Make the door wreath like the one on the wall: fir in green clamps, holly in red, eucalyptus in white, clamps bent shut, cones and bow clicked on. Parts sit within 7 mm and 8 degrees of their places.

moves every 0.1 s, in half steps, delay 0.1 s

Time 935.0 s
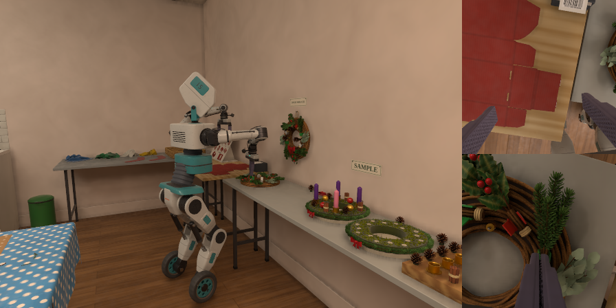C508 R537618806497600506456493590002e548531727 L485553865500600500564500423128e413505874

R500504502440500470500
R502504500440500468500
R502506500442498468500
R500504500458498477500
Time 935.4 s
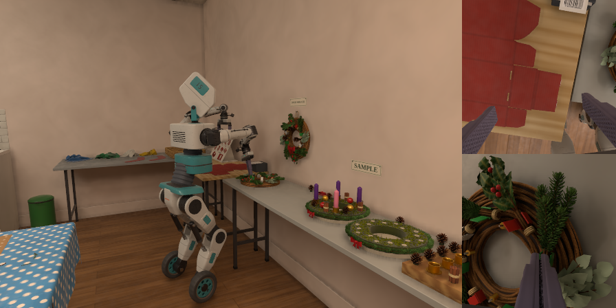C508 R536618807518590461460543581002e534530759 L485553865500600500564500423128e413505874

R500502500483498489500
hold
hold
R502502500500500498512
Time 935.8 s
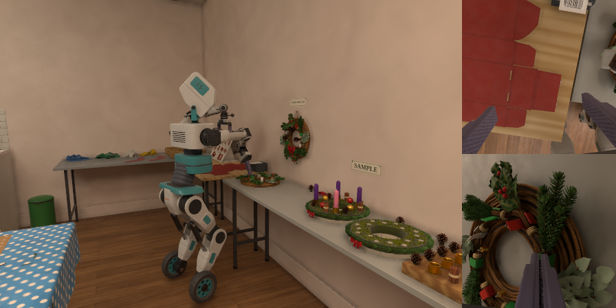C508 R536618807524583450463555575002e523535770 L485553865500600500564500423128e413505874

hold
hold
hold
hold
hold
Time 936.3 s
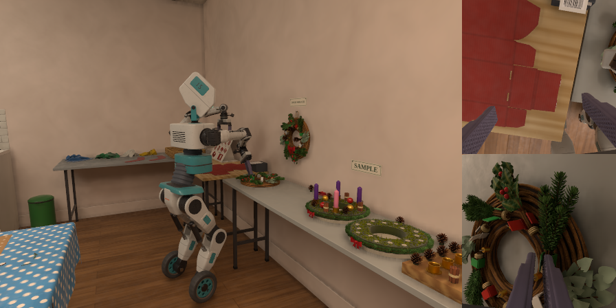C508 R537618806524583450464556575013e523535770 L485553865500600500564500423128e413505874

hold
R497494508517500507500
R493480517539500519500
R493468515554498526500
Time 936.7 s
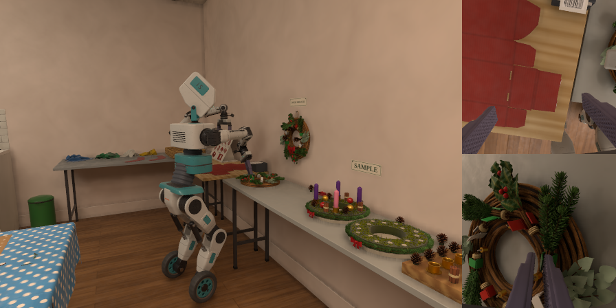C508 R536617807521587457462548579014e525533768 L485553866500600500564500423128e412505874

R500470500558500528500
R503486492552500527500
R507502485540500521500
R503516490521500513500
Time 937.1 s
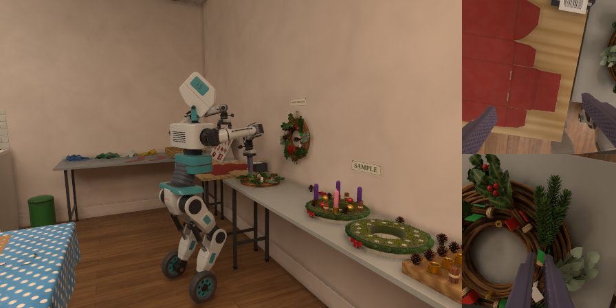C508 R536612807504600494456507590014e543526742 L485553865500600500564500423128e412505874

R500524498
R496526506500500500500
R497526508
R495536510e495512518
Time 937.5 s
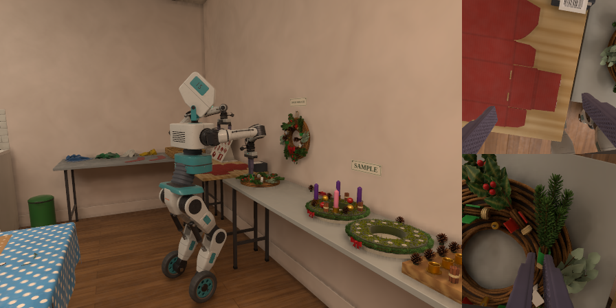C508 R537615806501600500456500590013e546528734 L484553865500600500564500423128e413505874

R496544506e497516512
R500546500e497518512
R504546494
R504544494
